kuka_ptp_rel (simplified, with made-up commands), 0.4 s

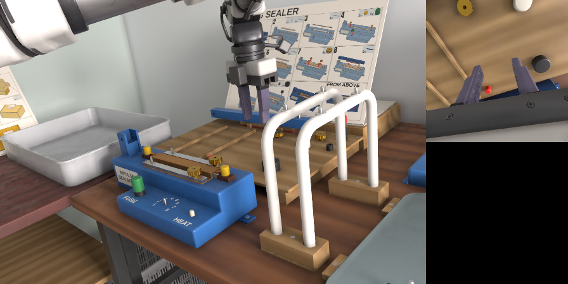R joints 46 100 -103 91 -80 78 59, 794 -19 86, -1 0 -100, -29 -96 0, 46. Torso joints 661. Base. Camera 113 -474 328, 71 62 -33, 60 -78 -15

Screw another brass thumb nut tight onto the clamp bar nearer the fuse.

PTP_REL {A1 -11.06, A2 -5.44, A3 -0.23, A4 -21.86, A5 -1.09, A6 1.87, A7 -37.07}
